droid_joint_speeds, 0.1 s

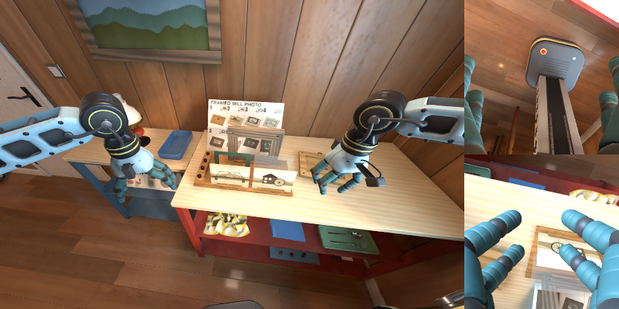R joints -10 119 16 125 -64 78 129, 372 -305 268, 0 0 -100, 0 100 0, 33, tips 19 -25 131, 19 25 131, -19 25 131, -19 -25 131. L joints 105 56 -92 116 -78 96 -17, 413 199 268, 0 0 -100, 22 -98 0, 112, tips 19 66 131, 19 -66 131, -19 -66 131, -19 66 131. Torso joints 758. Base. Head -6 42. Camera 134 -8 625, 74 -7 -67, -10 -100 0

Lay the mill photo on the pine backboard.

[0.04, -0.02, -0.02, 0.03, -0.01, 0.01, 0.01, 0.70, 0.000, 0.000, 0.000, 0.000, 0.000, 0.000, 0.000, 0.000, 0.000, 0.000, 0.000, 0.000, 0.01, 0.02, 0.01, 0.03, 0.00, 0.00, 0.01, 0.00, 0.000, 0.000, 0.000, 0.000, 0.000, 0.000, 0.000, 0.000, 0.000, 0.000, 0.000, 0.000, 0.000, 0.116, -0.188, 0.57, 0.00, 0.00]
